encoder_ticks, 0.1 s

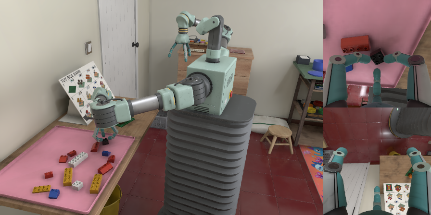R joints -14 107 41 114 -113 134 97, 327 -428 331, 0 0 -100, 35 94 0, 142, tips 0 -82 147, 71 41 147, -71 41 147. L joints 79 48 -91 105 -131 100 -15, 478 253 34, 0 0 -100, 75 -66 0, 33, tips 0 25 132, 21 -12 132, -21 -12 132. Torso joints 398. Base. Camera -251 1230 777, 36 -83 -42, -91 -41 3
1886,3269,2517,3344,761,3573,3149,142,0,-82,147,71,41,147,-71,41,147,2946,2595,1011,3241,563,3185,1878,33,0,25,132,21,-12,132,-21,-12,132,398,0,0,2048

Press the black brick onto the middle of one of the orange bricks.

1887,3269,2516,3344,760,3574,3149,142,0,-82,147,71,41,147,-71,41,147,2933,2593,1009,3236,557,3172,1881,32,0,22,132,19,-12,132,-19,-11,132,398,0,0,2048
